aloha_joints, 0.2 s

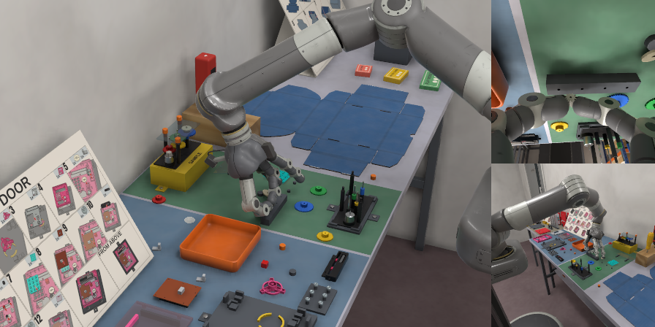R joints 29 68 56 82 162 -103 -24, 587 20 33, -40 -12 -91, 7 -99 9, 3, tips 0 -17 157, 30 107 170, 0 10 160, -30 106 170. Torso joints 733. Base. Camera -36 1360 1002, 39 -77 -50, -89 -46 1
[0.506, 1.179, 0.986, 1.438, 2.821, -1.804, -0.421, 0.02, 0.000, -0.017, 0.157, 0.030, 0.107, 0.170, 0.000, 0.010, 0.160, -0.030, 0.106, 0.170, 0.733, 0.000, 0.000, 0.000]

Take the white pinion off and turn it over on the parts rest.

[0.504, 1.180, 0.985, 1.436, 2.822, -1.805, -0.422, 0.00, 0.000, -0.015, 0.156, 0.030, 0.110, 0.168, 0.000, 0.008, 0.159, -0.030, 0.109, 0.168, 0.733, 0.000, 0.000, 0.000]
